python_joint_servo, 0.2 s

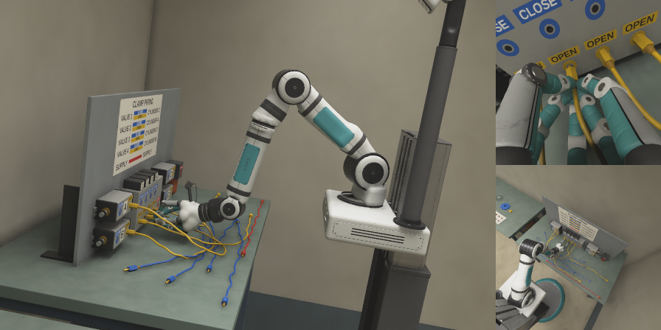R joints -15 46 122 -156 57 -22, 680 77 45, 92 -11 -37, -39 -25 -89, 3, tips 0 -19 141, 10 -5 147, 1 -2 147, -6 3 150, -7 -6 146. Torso joints 702. Base. Camera 285 1620 565, 9 -98 -19, -98 -12 15
arm.servo_j([-0.258, 0.798, 2.138, -2.728, 0.998, -0.387])
arm.gripper.move(0.003)
arm.move_thumb(0.000, -0.019, 0.141)
arm.move_index(0.010, -0.005, 0.147)
arm.move_middle(0.001, -0.002, 0.147)
arm.move_ring(-0.006, 0.003, 0.150)
arm.move_little(-0.007, -0.006, 0.146)
torso.move(0.702)
base.move(0.000, 0.000, 0.000)

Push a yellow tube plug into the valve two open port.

arm.servo_j([-0.257, 0.799, 2.133, -2.727, 0.995, -0.388])
arm.gripper.move(0.047)
arm.move_thumb(0.000, 0.001, 0.129)
arm.move_index(-0.033, 0.011, 0.103)
arm.move_middle(-0.027, -0.038, 0.100)
arm.move_ring(0.028, -0.038, 0.099)
arm.move_little(0.033, 0.013, 0.103)
